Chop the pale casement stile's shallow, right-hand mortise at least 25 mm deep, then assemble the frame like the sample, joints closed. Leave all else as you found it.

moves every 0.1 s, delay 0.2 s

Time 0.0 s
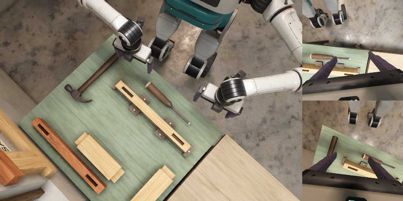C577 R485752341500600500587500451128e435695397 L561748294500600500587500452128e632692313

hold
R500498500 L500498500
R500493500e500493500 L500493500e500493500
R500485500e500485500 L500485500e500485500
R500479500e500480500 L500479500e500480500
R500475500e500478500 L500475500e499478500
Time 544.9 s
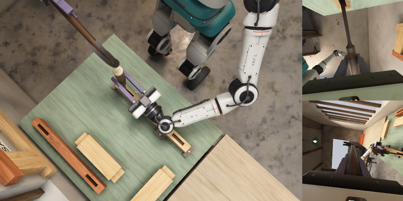C577 R442676351572501431500600501033e423684466 L468732323430487571429499430034e582718302

hold
hold
hold
R498499502500500501500
R494500504504500505500
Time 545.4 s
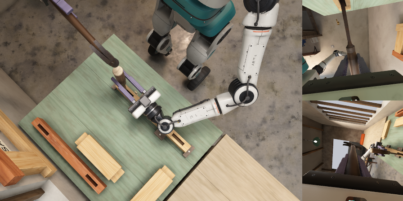C577 R442675351572500431500600500033e423684466 L468732323430487571429499430034e582718302

R489501507508500509500
R486503510512500513500
R483504512514501515500
R482503513514501516500
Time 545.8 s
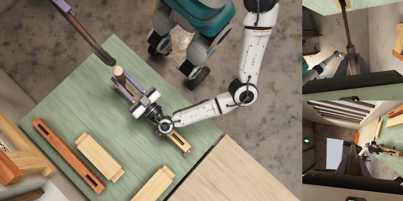C577 R439677353572515432489599510033e422680466 L468732323430487571429499430034e582718302

R482504512514500516500
R485509510515499517500
R492519502514498517500
R500530494514496516500
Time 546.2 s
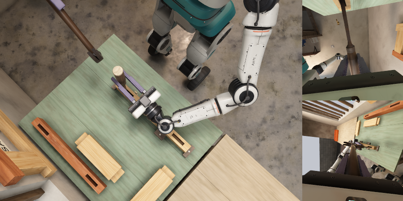C577 R431680359561554442461584538033e421670462 L468732323430487571429499430034e582718302

R508542485514495516500
R514550478514494516500
R517553476515493516500 L501507500
R516552476515493516500
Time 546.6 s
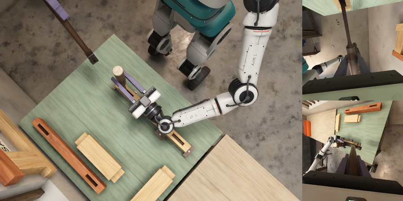C577 R430693357542583463437556554033e419664450 L468732323430487571429499430034e582718302

R515551477514493516500
R513549479513494515500
R510543484509496511500
R506537490505497507500
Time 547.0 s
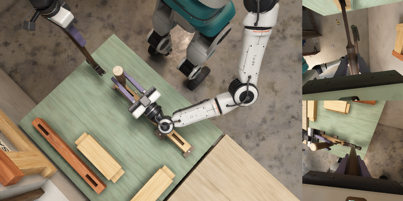C577 R437717347519598490420521556033e421664428 L468732323430487571429499430034e582718302

R502528496502499503500 L500506500
R500519499
R500510499500500500500
R500506500504500503521
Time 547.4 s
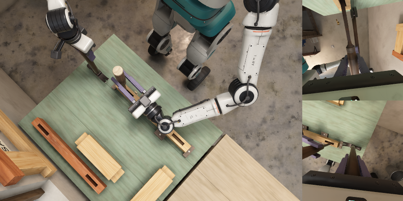C577 R440735342506600501416505554033e425668416 L468732323430487571429499430034e582718302

R501502500
hold
hold
hold
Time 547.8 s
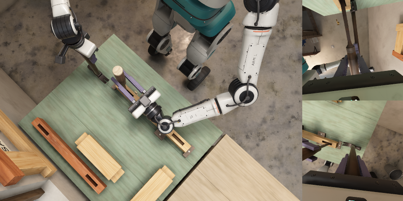C577 R441739342504600504416501554033e426670413 L468732323430487571429499430034e582718302

R500501499
hold
hold
hold
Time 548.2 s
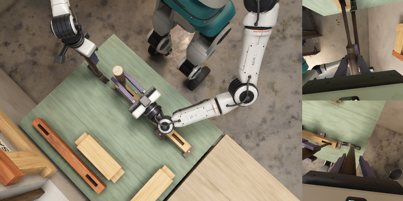C577 R441738342504600504416501554054e426669413 L468732324430487571429499430034e582718302

hold
R500501500
R500502500
R499502500
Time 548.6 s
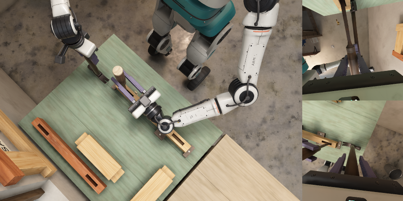C577 R441738342504600504416501554054e426670413 L468732324430487571429499430034e582718302

hold
hold
hold
R499501497499505500500
R498501495499511501500
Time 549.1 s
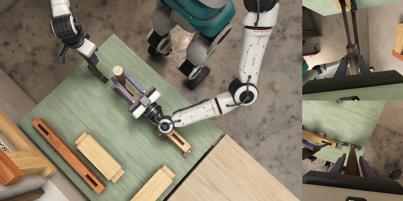C577 R440739342504600504416501554054e426670413 L468732324430487571429499430034e582718302

R497500494499513502500
R497500493499512502500e502495496
R498500495499507501500
hold
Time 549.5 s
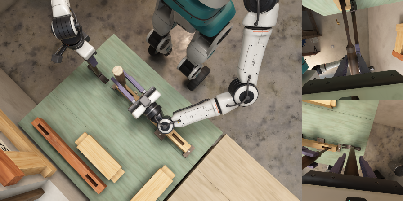C577 R440739340502600502425500566054e426670413 L468732324430487571429499430034e582718302

hold
R499500500500500500460
R499500500500500500460
R500500500500500500460
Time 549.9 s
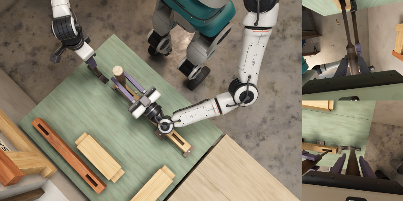C577 R439739339502600501428500569054e427668413 L468732324430487571429499430034e582718302

hold
R499500499500500500460
R499500499500500500490
R500500500500500500490
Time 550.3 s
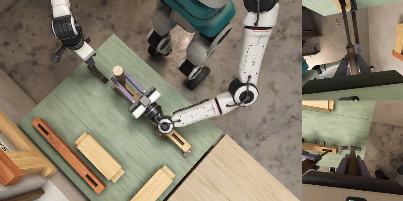C577 R439739339502600501428500569033e427668413 L468732324430487571429499430034e582718302

R500500500500500500490
hold
hold
hold
hold
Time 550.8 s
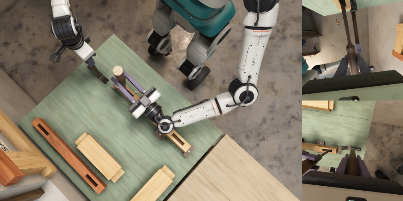C577 R439739339502600501428501569034e427668413 L468732324430487571429499430034e582718302

R497495502
R494488505
R490477508
R488466512499500499500
R487461516496500496500
R487458518492500492500 L501506500
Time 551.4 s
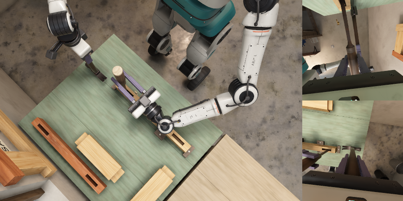C577 R437734342502600501428500569034e426666415 L468732323430488571429500430034e582718302

R489456520487500487500
R491453522484500484500
R492452523482500482500
R491451523482500482500
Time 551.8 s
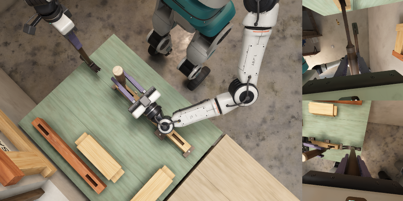C577 R431716350514598489429518568034e421662431 L468732323430487571429499430034e582718302

R492451521482500481500
R493452518482500481500
R497458512482500481500
R502464504481500481500
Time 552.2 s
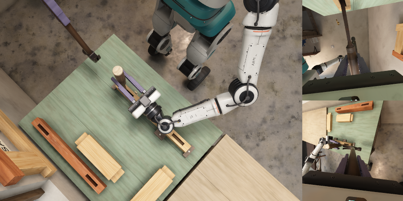C577 R428695360540584463440555558034e419665453 L468732324430487571429499430034e582718302

R507470494481501481500
R511475487481501481500
R514480484481500480500
R515485484482499480500e502518505
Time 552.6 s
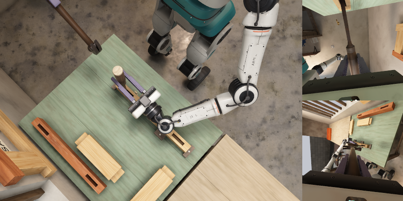C577 R428679362560556443460583539034e421670462 L468732324430488571429499430034e582718302

R517494482482499481500e503519505
R519502481483500482500e503523502
R516505485488500486500e503523499
R512504491492499491500e502517497
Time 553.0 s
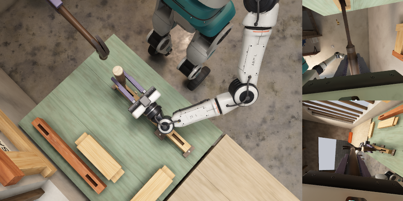C577 R435674355571520432485598514034e422678465 L468732324430487571429499430034e582718302

R507501495495499494500e501509497
R502499498
R500498500497500497500
R500498500496500497500
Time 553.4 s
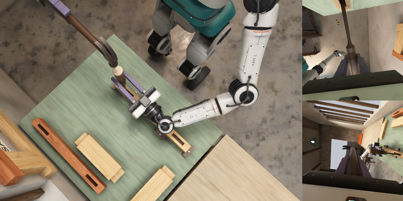C577 R440677350572503431498600502034e422684464 L468732323430487571429499430034e582718302

R500497500496500496500
hold
hold
hold
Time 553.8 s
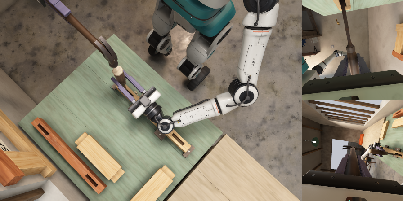C577 R440677350572501431500600501034e423685464 L468732324430487571429499430034e582718302

R500498500497500497500
R508480500488500490500
R522448500474500478500
R521452502475500479500
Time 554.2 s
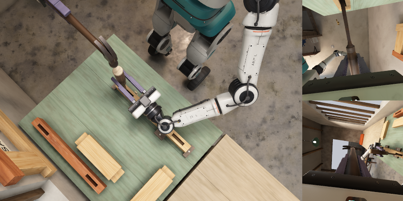C577 R440677350572500431500600501034e423685464 L468732323430487571429499430034e582718302

R507494503491499493500
R492560502511499512500
R482628503526500528500
R482615505523501523500e498493501
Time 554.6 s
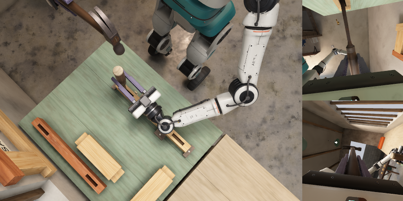C577 R447665350569469435520595476034e425693465 L468732323430487571429499430034e582718302

R495527503503500503500e499496501
R506483499501500498490e499493505
R510458496497500496490e499492505
R511429496489500489490e499494502
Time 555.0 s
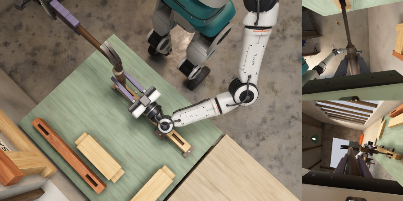C577 R441697352572495431500600493036e425692465 L468732324430488571429499430034e582718302

R512404497481500481490e500502497
R509425499484499484490e500505494
R501483501496499495500e500503497
R490559500512500511500e501499504
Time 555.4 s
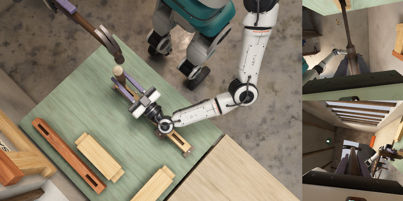C577 R446669350569473433516596478034e425691466 L468732324430487571429499430034e582718302

R481629503526501527500e500497503
R483615505522501523500 L501507499
R496528503503500503500 L501507499
R502476497504501499490
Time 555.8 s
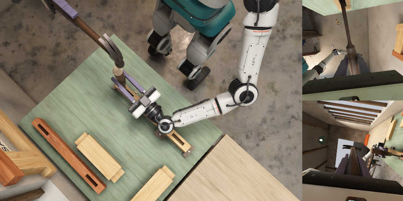C577 R443692351573501431497600497034e424689466 L468732324430487571429499430034e582718302

R500435492505500499490
R498429494503500498490
R499461498500500498490
R499490500499500498490 L500506500
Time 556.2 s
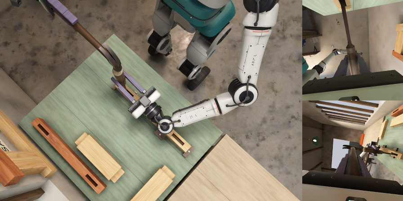C577 R441685350573498431501600498034e424688465 L468732323430487571429500430034e582718302

hold
hold
hold
R500497499
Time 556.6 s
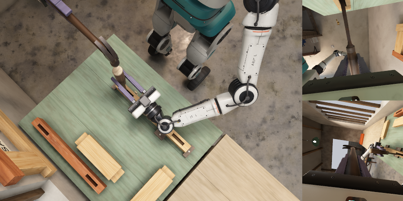C577 R441676350572501431500600501034e423685465 L468732324430487571429500430034e582718302

hold
hold
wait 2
R500496499
hold
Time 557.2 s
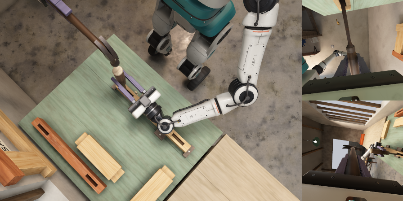C577 R441676350572500431500600500034e423685465 L468732324430487571429500430034e582718302

hold
hold
R513466500482500485500
R521441501469501475500
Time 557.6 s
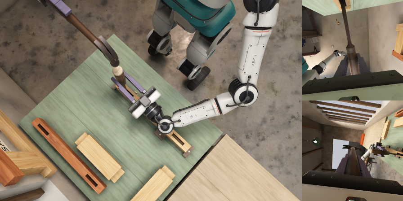C577 R441676350572500431500600500034e423685464 L468732324430487571429500430034e582718302

R512469503
R498526502502500502500
R487595503520500521500
R481635506527500529500
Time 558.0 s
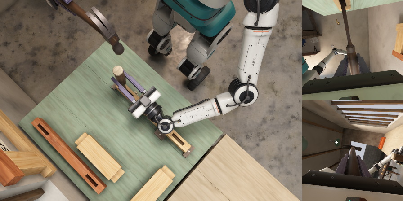C577 R446665350569469434520595475034e425693465 L468732324430487571429499430034e582718302

R489578505515500514500
R501501499500501497490
R507465496497501494490e498488506
R509446496493500492490e497487504
